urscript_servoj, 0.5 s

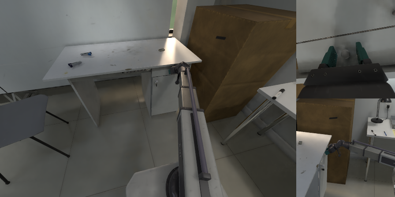R joints 22 133 133 24 -44 -32, 810 -247 679, 77 0 -63, 0 100 0, 54. Torso joints 325. Camera 34 152 1208, 68 -16 -71, -22 -97 0
servoj([0.3796, 0.133, 0.133, 0.4250, -0.7701, -0.5640])
rq_move(109)
set_torso([0.325])

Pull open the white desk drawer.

rq_move(217)
